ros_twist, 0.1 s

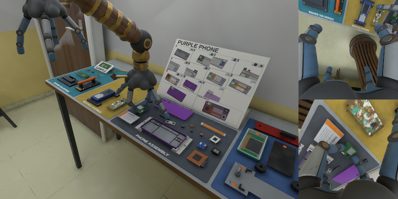R 603 -53 25, 0 0 -100, 92 -39 0, 41, tips 0 -30 178, 146 0 158, 0 30 179, -144 0 160. L 523 267 269, 0 0 -100, 61 -79 0, 195, tips 0 110 179, 110 0 179, 0 -110 179, -110 0 179. Camera -20 -267 469, 82 23 -53, 29 -96 3

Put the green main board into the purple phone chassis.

right_twist: {linear: {x: 0.003, y: -0.005, z: 0.000}, angular: {x: 0.00, y: 0.00, z: 0.00}}
right_gripper: {position: 0.041}
right_thumb: {thumb_x: 0.000, thumb_y: 0.000, thumb_z: 0.000}
right_index: {index_x: 0.000, index_y: 0.000, index_z: 0.000}
right_middle: {middle_x: 0.000, middle_y: 0.000, middle_z: 0.000}
right_ring: {ring_x: 0.000, ring_y: 0.000, ring_z: 0.000}
left_twist: {linear: {x: 0.000, y: 0.000, z: 0.000}, angular: {x: 0.00, y: 0.00, z: 0.00}}
left_gripper: {position: 0.195}
left_thumb: {thumb_x: 0.000, thumb_y: 0.000, thumb_z: 0.000}
left_index: {index_x: 0.000, index_y: 0.000, index_z: 0.000}
left_middle: {middle_x: 0.000, middle_y: 0.000, middle_z: 0.000}
left_ring: {ring_x: 0.000, ring_y: 0.000, ring_z: 0.000}
